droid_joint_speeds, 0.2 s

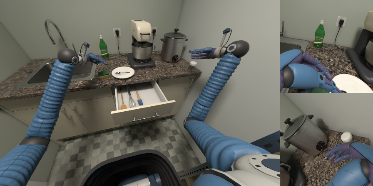R joints 39 21 34 119 38 -104 82, 678 -545 1122, 69 67 -27, 55 -73 -41, 116, tips 15 -27 139, 23 111 142, 6 111 142, -11 111 137. L joints 49 25 -25 112 38 -75 79, 797 68 1055, 25 -78 -58, -96 -29 -2, 15, tips 16 -17 145, 15 -59 142, 6 -36 80, -8 -32 70. Torso joints 311. Camera 110 -22 1361, 70 -19 -68, -24 -97 2

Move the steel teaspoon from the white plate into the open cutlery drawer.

[0.00, 0.00, 0.00, 0.00, 0.00, 0.00, 0.00, 0.00, 0.000, 0.000, 0.000, 0.000, 0.000, 0.000, 0.000, 0.000, 0.000, 0.000, 0.000, 0.000, 0.17, -0.12, -0.25, -0.34, 0.14, 0.03, -0.38, 0.89, 0.002, 0.020, 0.003, 0.000, 0.020, -0.010, -0.001, -0.002, -0.017, 0.000, 0.000, -0.010, 0.000]
